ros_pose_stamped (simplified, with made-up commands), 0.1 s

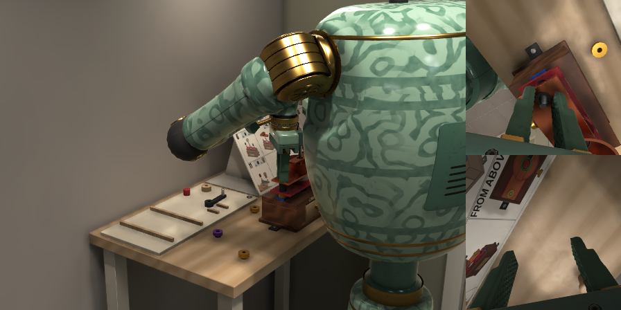R 576 -260 112, 0 -1 -100, -38 -92 1, 59. L 337 51 132, 0 0 -100, 92 -38 0, 20. Base. Camera -888 939 697, 81 -49 -32, -52 -85 0
right_pose: {position: {x: 0.5758, y: -0.2600, z: 0.1123}, orientation: {x: 0.981, y: -0.195, z: 0.001, w: 0.003}}
right_gripper: {position: 0.0594}
left_pose: {position: {x: 0.3371, y: 0.0512, z: 0.1318}, orientation: {x: -0.831, y: -0.556, z: 0.001, w: 0.000}}
left_gripper: {position: 0.0200}
base: {forward: 0.0000, left: 0.0000, turn_left: 0.000}

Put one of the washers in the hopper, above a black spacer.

right_pose: {position: {x: 0.5759, y: -0.2601, z: 0.1123}, orientation: {x: 0.981, y: -0.195, z: 0.001, w: 0.003}}
left_pose: {position: {x: 0.3371, y: 0.0512, z: 0.1314}, orientation: {x: -0.831, y: -0.556, z: 0.000, w: 0.001}}
left_gripper: {position: 0.0290}
